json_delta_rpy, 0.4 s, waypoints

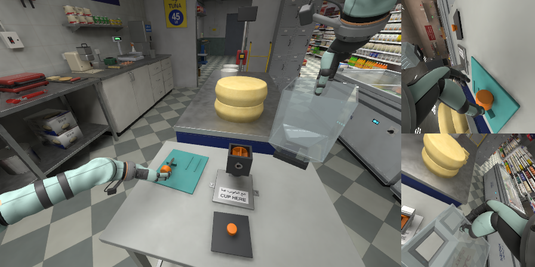R 549 -250 414, -14 9 -99, 82 -54 -16, 0, tips 14 34 104, 18 43 104, 3 43 104. L 590 192 65, 75 -19 -63, 24 97 -1, 61, tips 13 -3 105, 18 -76 106, 3 -76 105. Base. Head 3 23. Camera 189 5 531, 83 5 -56, 5 -100 -1

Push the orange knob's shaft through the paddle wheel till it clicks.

{"right": {"position": {"x": -0.2, "y": 0.0, "z": 0.9}, "rotation": {"roll": 0.2, "pitch": 0.2, "yaw": 0.0}, "thumb": {"thumb_x": 7.3, "thumb_y": 42.2, "thumb_z": -32.8}, "index": {"index_x": -2.4, "index_y": -27.2, "index_z": -19.5}, "middle": {"middle_x": 1.3, "middle_y": -12.6, "middle_z": -7.6}}, "left": {"position": {"x": 20.4, "y": -3.8, "z": -18.4}, "rotation": {"roll": 0.5, "pitch": 0.1, "yaw": 0.0}, "grip": 0.73, "thumb": {"thumb_x": 0.0, "thumb_y": -2.0, "thumb_z": 0.0}, "index": {"index_x": 0.0, "index_y": 0.6, "index_z": -0.1}, "middle": {"middle_x": 0.0, "middle_y": 3.0, "middle_z": 0.0}}, "base": {"forward": 0.0, "left": -0.2, "turn_left": 0.0}, "head": {"pan": -0.1, "tilt": 0.1}}
